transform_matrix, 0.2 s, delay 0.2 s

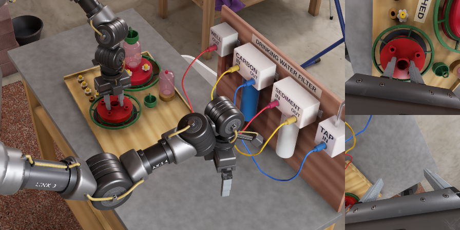R 647 -89 239, 0 0 -100, 0 -100 0, 110. L 419 410 63, -1 0 -100, 96 27 0, 34. Camera 354 -1004 1388, 13 70 -70, 98 -18 0
right matrix: 1.000 0.000 0.000 0.647 0.000 -1.000 0.000 -0.089 0.000 0.000 -1.000 0.239; gripper: 0.110
left matrix: -0.272 0.962 -0.006 0.419 0.962 0.272 0.004 0.410 0.005 -0.005 -1.000 0.063; gripper: 0.034

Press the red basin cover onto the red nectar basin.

right matrix: 1.000 0.000 -0.001 0.646 0.000 -1.000 0.000 -0.089 -0.001 0.000 -1.000 0.239
left matrix: -0.273 0.962 -0.005 0.418 0.962 0.273 0.005 0.410 0.006 -0.003 -1.000 0.045; gripper: 0.000
